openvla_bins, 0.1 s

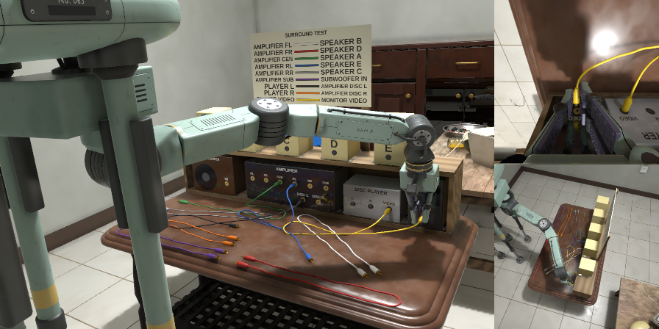R 458 134 1176, 21 86 46, -83 -10 55, 10. Base. Camera 562, -8 -96 -28

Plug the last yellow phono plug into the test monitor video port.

128 128 128 128 128 128 1 128 128 128
